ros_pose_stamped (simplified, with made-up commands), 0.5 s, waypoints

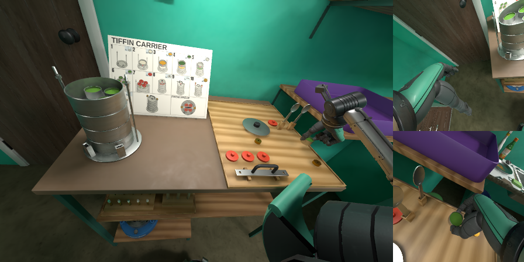R 231 -709 64, 25 -7 -97, -49 -87 -7, 23, tips 15 19 124, 16 69 126, 6 44 69, -10 40 61, -21 40 55. L 458 243 246, 0 0 -100, -100 0 0, 96, tips 15 12 123, 21 -106 124, 4 -106 125, -13 -107 122, -28 -104 102. Base. Head -35 29. Camera 184 -52 394, 57 -50 -65, -56 -82 14
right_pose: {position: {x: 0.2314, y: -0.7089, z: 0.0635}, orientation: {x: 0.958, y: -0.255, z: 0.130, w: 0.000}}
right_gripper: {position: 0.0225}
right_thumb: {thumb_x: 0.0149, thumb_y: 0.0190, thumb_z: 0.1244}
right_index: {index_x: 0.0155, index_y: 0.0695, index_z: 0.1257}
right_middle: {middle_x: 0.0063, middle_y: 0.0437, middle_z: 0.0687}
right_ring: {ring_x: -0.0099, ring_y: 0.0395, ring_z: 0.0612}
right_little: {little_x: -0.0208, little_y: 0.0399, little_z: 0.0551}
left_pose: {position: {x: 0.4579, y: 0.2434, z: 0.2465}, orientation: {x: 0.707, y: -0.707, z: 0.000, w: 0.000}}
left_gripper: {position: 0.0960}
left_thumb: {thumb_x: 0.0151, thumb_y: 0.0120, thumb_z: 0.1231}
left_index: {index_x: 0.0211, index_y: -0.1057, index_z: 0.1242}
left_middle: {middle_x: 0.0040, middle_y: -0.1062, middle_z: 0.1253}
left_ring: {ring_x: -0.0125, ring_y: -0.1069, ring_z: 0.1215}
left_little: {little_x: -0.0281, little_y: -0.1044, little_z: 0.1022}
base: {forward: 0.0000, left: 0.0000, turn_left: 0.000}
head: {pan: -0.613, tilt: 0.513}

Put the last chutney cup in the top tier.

right_pose: {position: {x: 0.3051, y: -0.6281, z: 0.1180}, orientation: {x: 0.986, y: -0.091, z: 0.135, w: -0.016}}
right_gripper: {position: 0.0089}
right_thumb: {thumb_x: 0.0161, thumb_y: 0.0306, thumb_z: 0.1228}
right_index: {index_x: 0.0168, index_y: 0.0577, index_z: 0.1231}
right_middle: {middle_x: 0.0063, middle_y: 0.0437, middle_z: 0.0634}
right_ring: {ring_x: -0.0097, ring_y: 0.0411, ring_z: 0.0570}
right_little: {little_x: -0.0212, little_y: 0.0410, little_z: 0.0515}
left_pose: {position: {x: 0.4581, y: 0.2436, z: 0.2469}, orientation: {x: 0.707, y: -0.707, z: 0.000, w: 0.000}}
base: {forward: -0.0001, left: -0.0002, turn_left: -0.001}
head: {pan: -0.611, tilt: 0.513}
